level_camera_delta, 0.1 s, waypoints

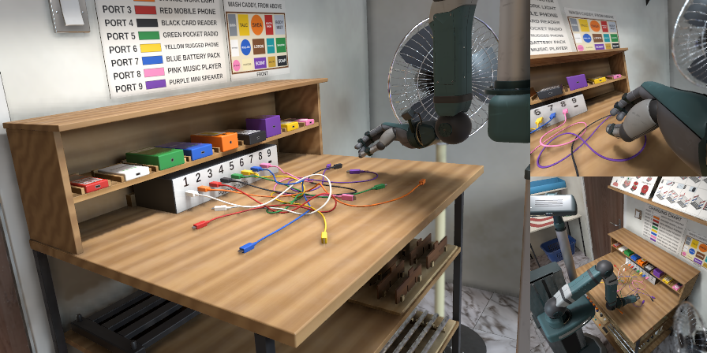R 229 258 1184, -83 53 18, 5 -26 96, 16, tips 15 31 124, 24 62 125, 6 63 125. Base. Camera 1117, -2 25 97, 100 8 0

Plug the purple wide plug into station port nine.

R505505505500499499501t500500500i500500500m500500500 B499500500
